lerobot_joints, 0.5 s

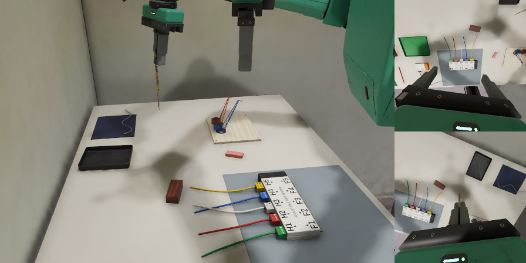R joints 102 9 -85 78 -85 93 -153, 631 60 303, 12 7 -99, 68 -73 3, 3. L joints 133 57 -104 121 -59 97 -117, 431 257 367, 0 0 -100, 0 -100 0, 110. Torso joints 604. Base. Camera 442 888 528, 11 -89 -45, -99 -11 -2
{"right_j1.pos": 101.7, "right_j2.pos": 8.9, "right_j3.pos": -84.6, "right_j4.pos": 77.8, "right_j5.pos": -85.4, "right_j6.pos": 93.3, "right_j7.pos": -153.4, "right_grip.pos": 2, "left_j1.pos": 132.6, "left_j2.pos": 56.9, "left_j3.pos": -104.0, "left_j4.pos": 121.0, "left_j5.pos": -59.2, "left_j6.pos": 97.3, "left_j7.pos": -116.7, "left_grip.pos": 100, "t1.pos": 604.4, "forward.pos": 0.0, "left.pos": 0.0, "turn_left.pos": 0.0}

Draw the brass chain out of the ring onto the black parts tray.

{"right_j1.pos": 101.3, "right_j2.pos": 8.1, "right_j3.pos": -85.0, "right_j4.pos": 72.2, "right_j5.pos": -87.3, "right_j6.pos": 91.6, "right_j7.pos": -157.1, "right_grip.pos": 5, "left_j1.pos": 132.6, "left_j2.pos": 56.9, "left_j3.pos": -104.0, "left_j4.pos": 121.0, "left_j5.pos": -59.3, "left_j6.pos": 97.3, "left_j7.pos": -116.7, "left_grip.pos": 100, "t1.pos": 604.4, "forward.pos": 0.1, "left.pos": 0.1, "turn_left.pos": 0.0}
